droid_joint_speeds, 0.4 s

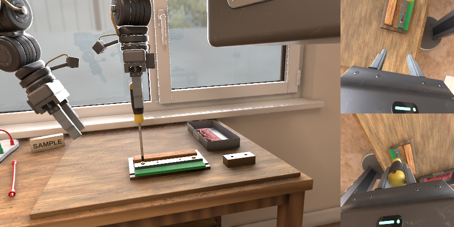R joints 101 -14 -111 75 -70 17 117, 500 75 944, 0 0 -100, 89 -45 0, 33. L joints 86 36 -103 79 -63 26 26, 553 216 890, -17 -45 -88, -94 35 0, 56. Torso joints 751. Camera -41 326 1048, 82 -52 -23, -54 -84 -5

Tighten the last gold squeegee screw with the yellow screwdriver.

[0.20, -0.08, -0.35, 0.09, 0.41, 0.23, -1.84, 0.99, 0.00, 0.00, 0.00, -0.01, 0.00, 0.00, 0.00, 0.49, 0.001]
